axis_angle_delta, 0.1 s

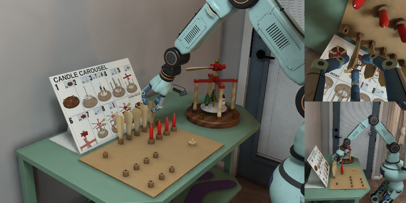R 602 -26 939, 47 -3 -88, 1 100 -3, 32, tips 0 -23 147, 21 12 147, -21 12 146. Base. Camera -200 1002 1436, 58 -74 -35, -79 -62 2

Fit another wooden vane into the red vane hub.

position: 0.4 -0.1 -0.9; rotation: -0.37 -0.88 0.30 0.1; gripper: 2.3; thumb: 0.0 0.6 0.0; index: -0.4 -0.3 0.0; middle: 0.3 -0.2 0.0
